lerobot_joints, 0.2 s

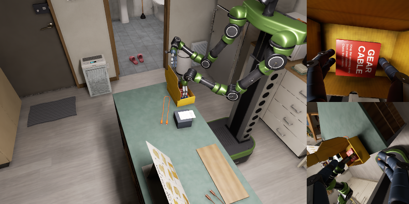R joints 49 19 97 92 -109 123, 493 -404 1011, 28 64 -72, -47 -56 -68, 96, tips 0 -57 146, 12 56 147, -12 56 147. L joints -38 22 90 26 -80 128, 514 -164 888, 15 0 -99, 1 -100 0, 105, tips 0 60 145, 12 -62 147, -12 -62 147. Torso joints 613. Base. Camera 1143 1054 2064, -22 -69 -69, -95 31 -2
{"right_j1.pos": 49.1, "right_j2.pos": 18.6, "right_j3.pos": 96.9, "right_j4.pos": 91.9, "right_j5.pos": -108.7, "right_j6.pos": 123.2, "right_grip.pos": 76, "right_thumb_x.pos": 0.0, "right_thumb_y.pos": -56.9, "right_thumb_z.pos": 145.6, "right_index_x.pos": 11.5, "right_index_y.pos": 55.8, "right_index_z.pos": 146.7, "right_middle_x.pos": -11.5, "right_middle_y.pos": 55.7, "right_middle_z.pos": 146.8, "left_j1.pos": -38.2, "left_j2.pos": 21.5, "left_j3.pos": 90.0, "left_j4.pos": 25.7, "left_j5.pos": -79.5, "left_j6.pos": 128.1, "left_grip.pos": 84, "left_thumb_x.pos": 0.0, "left_thumb_y.pos": 60.2, "left_thumb_z.pos": 145.4, "left_index_x.pos": 11.5, "left_index_y.pos": -62.1, "left_index_z.pos": 146.8, "left_middle_x.pos": -11.5, "left_middle_y.pos": -62.3, "left_middle_z.pos": 146.6, "t1.pos": 612.7, "forward.pos": 0.0, "left.pos": 0.0, "turn_left.pos": 0.0}

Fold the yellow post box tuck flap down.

{"right_j1.pos": 49.1, "right_j2.pos": 18.6, "right_j3.pos": 96.9, "right_j4.pos": 91.9, "right_j5.pos": -108.7, "right_j6.pos": 123.2, "right_grip.pos": 76, "right_thumb_x.pos": 0.0, "right_thumb_y.pos": -56.5, "right_thumb_z.pos": 145.4, "right_index_x.pos": 11.5, "right_index_y.pos": 56.1, "right_index_z.pos": 146.7, "right_middle_x.pos": -11.5, "right_middle_y.pos": 56.0, "right_middle_z.pos": 146.8, "left_j1.pos": -38.2, "left_j2.pos": 21.5, "left_j3.pos": 90.0, "left_j4.pos": 25.8, "left_j5.pos": -79.5, "left_j6.pos": 128.1, "left_grip.pos": 89, "left_thumb_x.pos": 0.0, "left_thumb_y.pos": 65.2, "left_thumb_z.pos": 145.4, "left_index_x.pos": 11.5, "left_index_y.pos": -64.1, "left_index_z.pos": 146.8, "left_middle_x.pos": -11.5, "left_middle_y.pos": -64.5, "left_middle_z.pos": 146.5, "t1.pos": 612.7, "forward.pos": 0.0, "left.pos": -0.1, "turn_left.pos": 0.0}
